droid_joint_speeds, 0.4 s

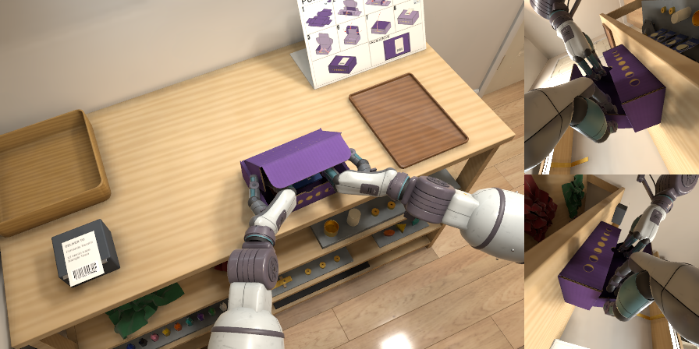R joints 34 32 -44 111 -13 -19 -34, 715 -21 910, 98 -5 -17, 7 99 8, 22, tips 21 36 153, 30 78 155, 5 78 154. L joints 21 34 -20 111 52 -16 -98, 723 180 918, 98 7 -18, -8 99 -7, 0, tips 22 -49 151, 34 -65 153, 6 -70 154. Torso joints 514. Base. Camera 187 352 1808, 51 -17 -84, -39 -92 -5

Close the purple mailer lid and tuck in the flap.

[-0.38, 0.05, 0.14, 0.41, -0.10, -0.23, 0.05, 0.78, 0.000, -0.004, 0.000, 0.000, 0.007, 0.000, 0.000, 0.009, 0.000, 0.00, 0.00, 0.00, -0.01, 0.01, 0.01, 0.00, 1.00, 0.004, 0.000, 0.000, -0.001, 0.003, -0.002, 0.000, 0.000, 0.000, 0.000, 0.000, 0.000, 0.000]
